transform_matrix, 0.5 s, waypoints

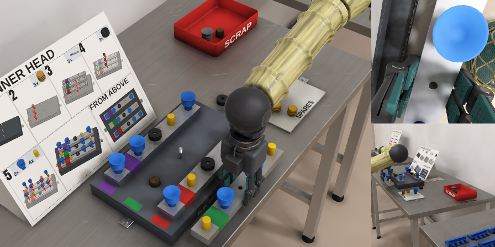R 530 -131 905, 0 0 -100, -97 25 0, 44. Base. Camera 343 642 1871, 27 -66 -70, -93 -38 0
matrix: -0.254 -0.967 -0.004 0.530 -0.967 0.254 -0.004 -0.131 0.005 0.003 -1.000 0.905; gripper: 0.044
base: 0.000 0.000 0.000

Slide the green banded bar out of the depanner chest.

matrix: -0.254 -0.967 0.003 0.530 -0.967 0.254 -0.005 -0.132 0.004 -0.004 -1.000 0.872; gripper: 0.031
